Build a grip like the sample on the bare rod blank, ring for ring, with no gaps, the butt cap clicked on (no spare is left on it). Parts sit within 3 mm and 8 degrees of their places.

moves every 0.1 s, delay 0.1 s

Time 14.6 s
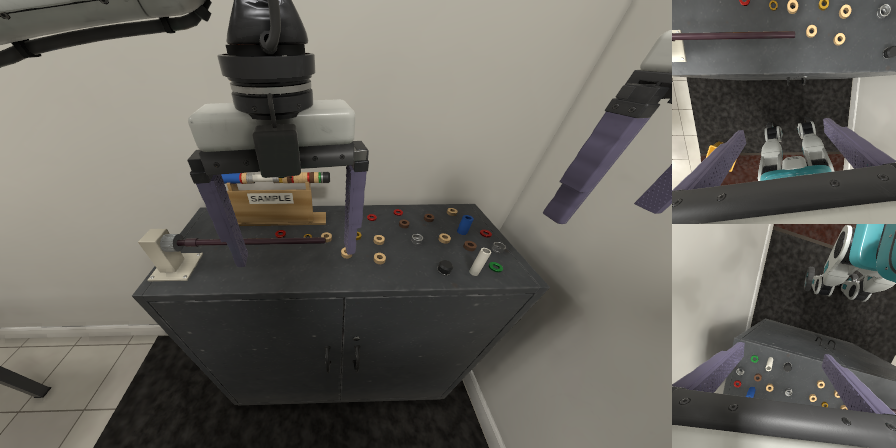C538 R581542307500600500401500485128e620495246 L484555301500600500599500515128e415501276 E491539

hold
B500500505
B500500517
B500500532
R498500501 B500500547
L498500500 B500500558
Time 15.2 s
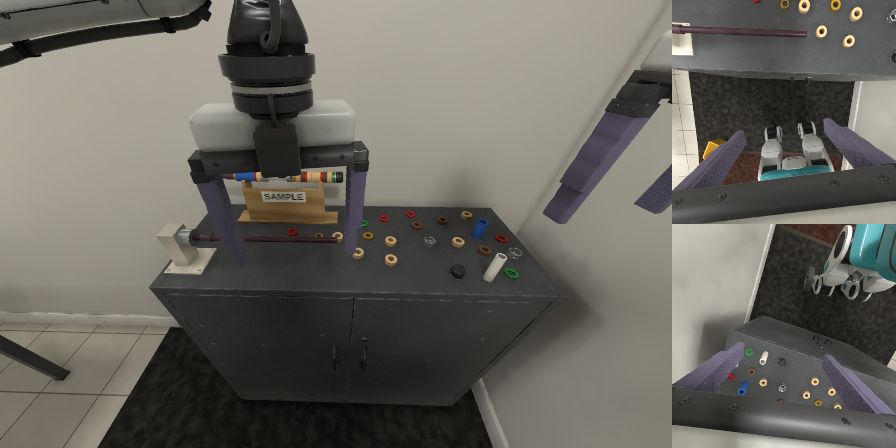C538 R580542307500600500401500485128e619495246 L484555301500600500599500515128e415501276 E491539

B500500565
B500500568
B500500566
B500500560
B500500551
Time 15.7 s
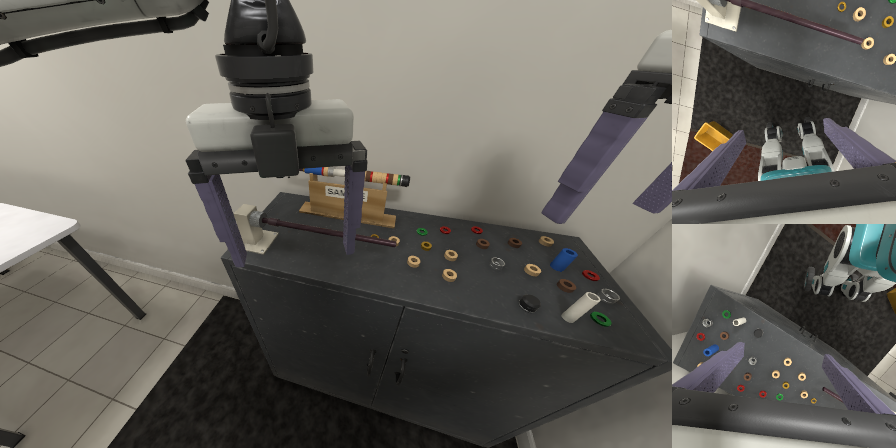C538 R580542307500600500401500485128e619495246 L484555301500600500599500515128e414501276 E491539

B500500539
L501500500 B500500523
R501500500
R502500499 L502500500
hold
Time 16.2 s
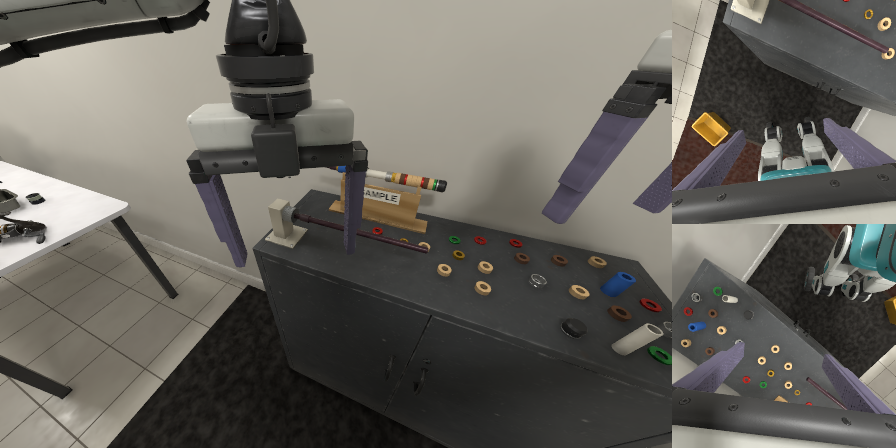C538 R581542307500600500401500485128e619495246 L484555301500600500599500515128e415501276 E491539

hold
hold
E496500
E476501
E445503
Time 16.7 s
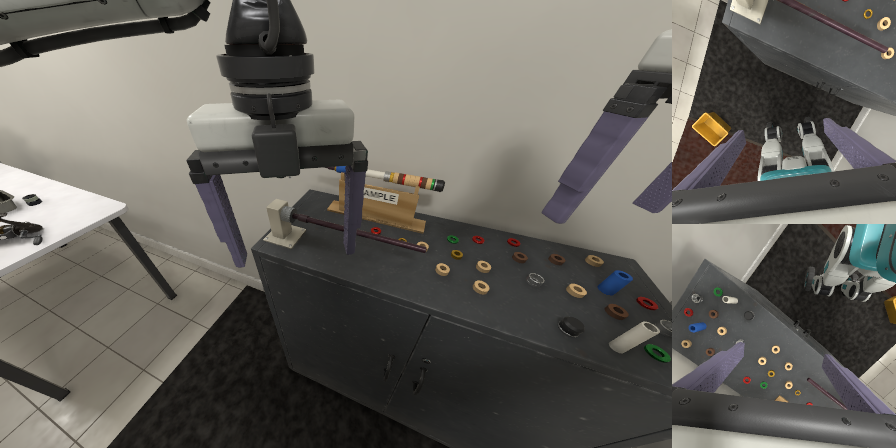C538 R578542309500600500402500482128e619495249 L482555301500600500598500518128e413501274 E490539

E413505
E394506
E394505
E414504
E448503
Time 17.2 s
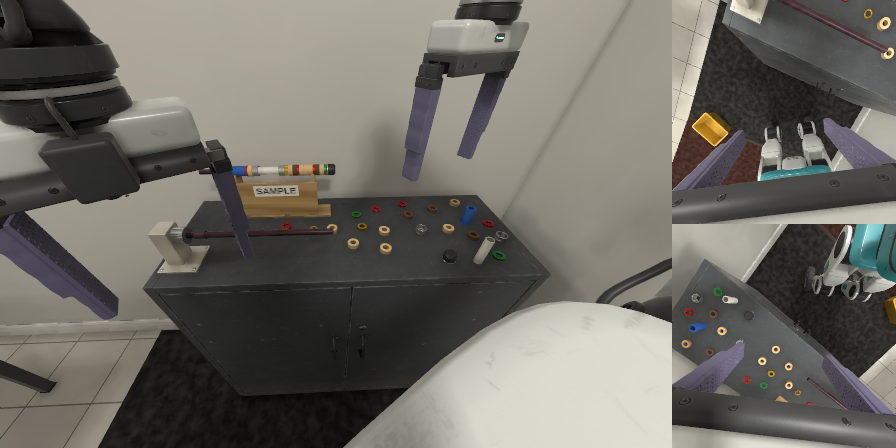C540 R528542339500600500423500436128e593494306 L448554285500600500577500564128e401500227 E461540

hold
hold
hold
hold
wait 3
R500500501500501500500
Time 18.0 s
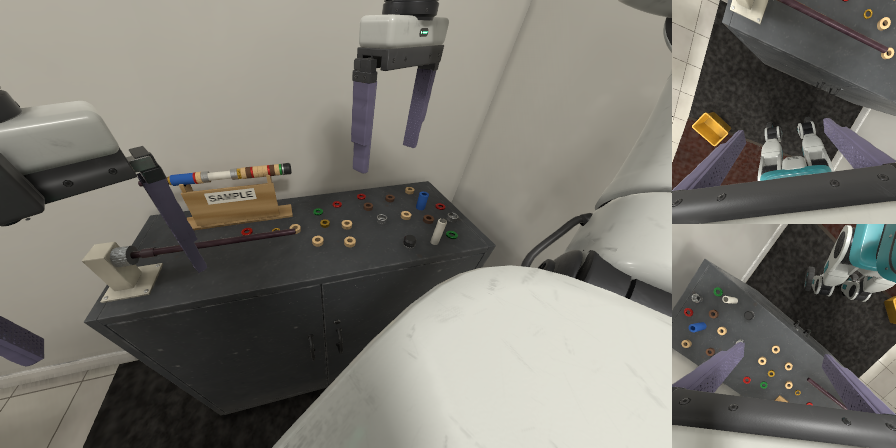C540 R519542341500600500428500430128e586494314 L443554280500600500572500570128e401500219 E456540

R501500502500503501500
R503501503499505503500
R504502505498508505500e509506498
R504502507498511505500e510506496
R505502509498513506500e511509497
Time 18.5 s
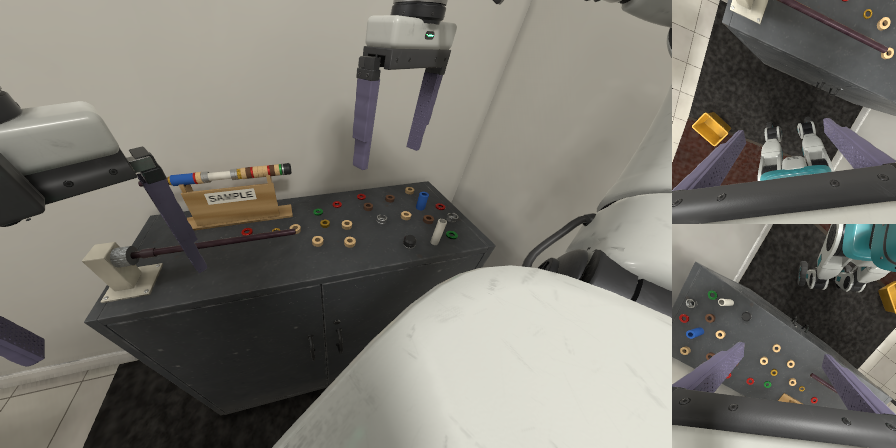C540 R520542343494600498420494440128e589497313 L443554280500600500572500570128e401500219 E456540

R505504510497515508500e513513497
R505505511496517509500e514515497
R505506512494519510500e514517498
R503508514493520511500e514519499
R502510514492521511500e514522500
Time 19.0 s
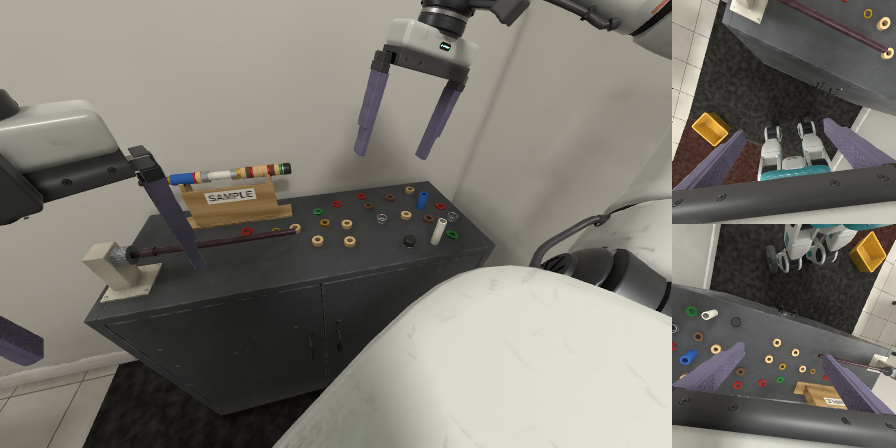C540 R523545350474596494408473471128e597506312 L443554280500600500572500570128e401500219 E456540

R500511514491521511500e512525501
R496513515489521511500e510527503
R493514515487522512500e507528505
R489515515486521512500e505528506
R484516514485520511500e501527508
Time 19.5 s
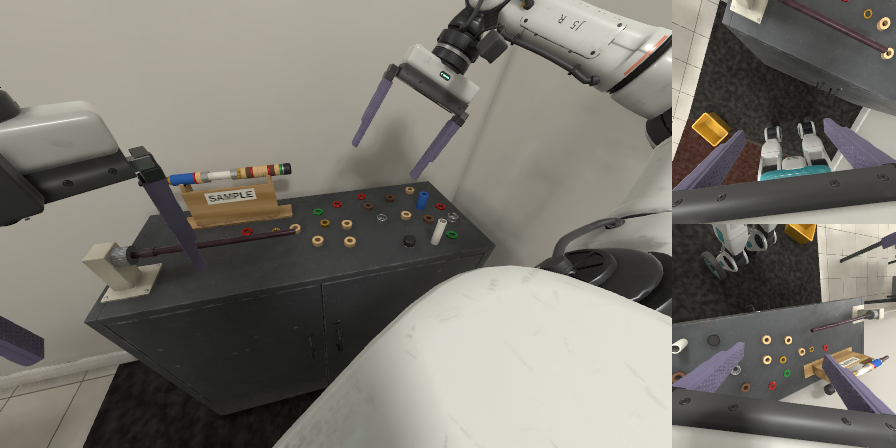C540 R520552358449585489415451518128e602521314 L443554280500600500572500570128e401500219 E456540

R478516513484519510500e497528511
R474515511483518509500e493529515
R470514510482516508500e490525516
R465513509482515506500
R462511507482513505500
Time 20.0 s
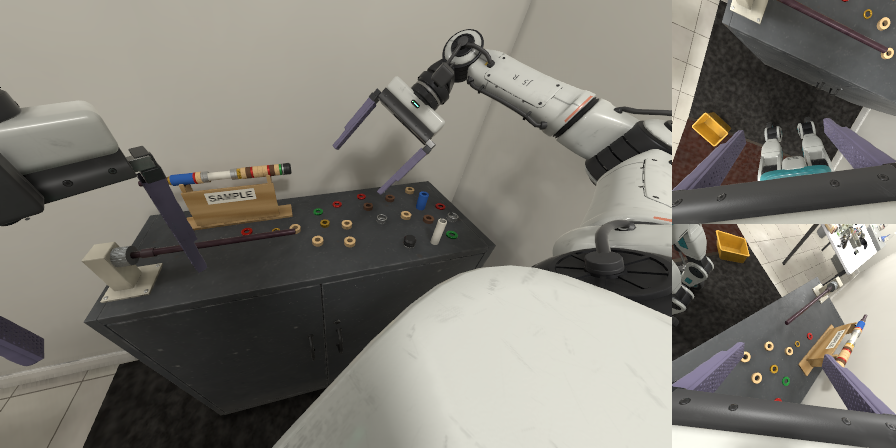C540 R504560364431571482436453561128e597535322 L443554280500600500572500570128e401500219 E456540

R459509505483512504500e480513517 Le500500500
R458507504484511502500e479508518
R456503503485511500500e476503517 Le500499499
R457503501486510498500e477499517
R460500501488510498500e478495515
